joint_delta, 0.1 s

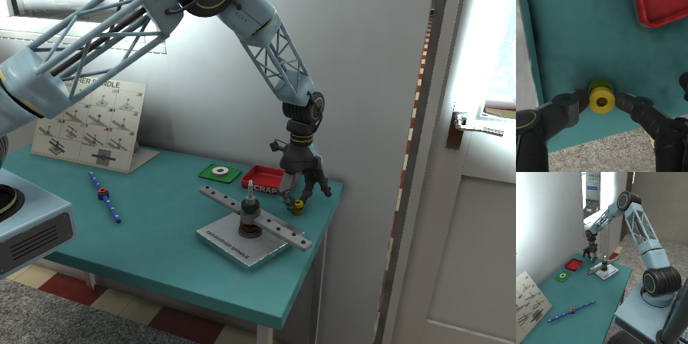R joints 36 52 22 91 -26 42 8, 747 -263 41, 0 0 -100, 99 -17 0, 26, tips 0 -26 176, 30 95 176, 0 24 178, -30 103 174. Torso joints 520. Camera -197 -793 669, 73 52 -45, 58 -81 1

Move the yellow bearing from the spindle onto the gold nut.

R499506498501495491503485t500509497i500500500m500487495r500506497 T501
